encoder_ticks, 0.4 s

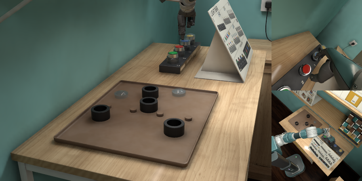R joints 39 134 -109 96 81 -45 121, -108 -699 129, -1 0 -100, -84 -55 1, 58, tips 15 10 125, 24 83 125, 7 83 125, -10 40 66, -22 39 60. Torso joints 777. Base. Camera 1167 64 494, -71 -58 -39, -62 78 -3
2489,3577,806,3139,2975,1538,3430,58,15,10,125,24,83,125,7,83,125,-10,40,66,-22,39,60,777,0,0,2048

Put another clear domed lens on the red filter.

2431,3578,937,3282,2884,1483,3536,58,15,10,125,24,84,125,6,82,125,-10,40,66,-21,39,60,777,0,0,2048
